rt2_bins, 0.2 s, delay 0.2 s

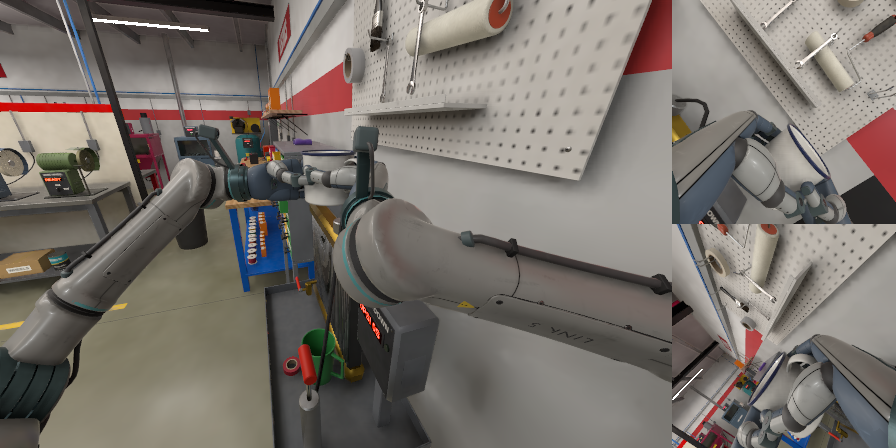R 520 99 756, 59 80 9, 80 -60 4, 74, tips 16 7 122, 21 97 121, 4 95 123, -13 94 119, -28 90 104. L 531 113 743, -35 -94 4, -94 35 1, 76, tips 13 -2 122, 21 -94 122, 4 -93 123, -12 -92 119, -28 -88 104. Head 11 23. Camera 141 18 821, 90 18 -39, 19 -98 0

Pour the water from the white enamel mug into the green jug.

0 128 128 128 128 128 128 60 130 105 132 128 137 126 127 138 128 128 132 127 128 129 127 128 128 128 128 128 128 88 129 125 127 128 128 128 128 128 128 128 129 128 128 127 128 128 128
